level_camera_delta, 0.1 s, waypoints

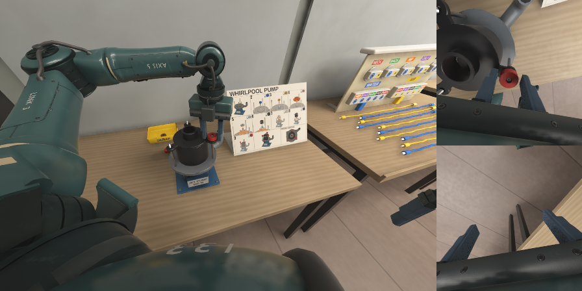R 414 301 93, 0 100 0, -88 0 48, 110. L -19 277 364, 0 100 0, 98 0 -20, 39. Base. Head 29 41. Camera 507, 0 66 75, 100 0 0

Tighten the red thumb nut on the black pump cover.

R500500500 L500500500500415500500 B500500500 E498500
